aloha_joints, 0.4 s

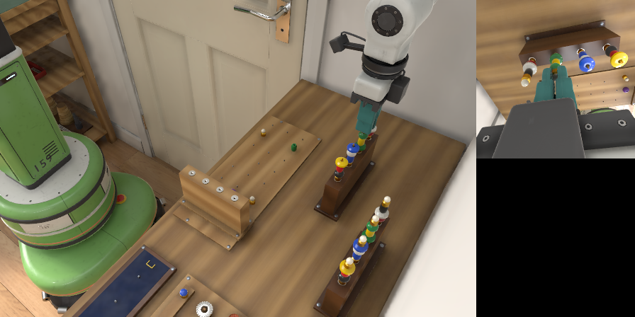R joints -52 76 88 58 -76 -84 -2, 902 201 161, 0 0 -100, -6 -100 0, 7. Torso joints 572. Base. Camera 1015 -381 688, -38 55 -75, 84 54 -3
[-0.913, 1.320, 1.528, 1.008, -1.333, -1.473, -0.037, 0.08, 0.572, 0.000, 0.000, 0.000]

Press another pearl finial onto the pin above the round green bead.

[-0.913, 1.319, 1.529, 1.008, -1.333, -1.474, -0.037, 0.22, 0.572, 0.000, 0.000, 0.000]
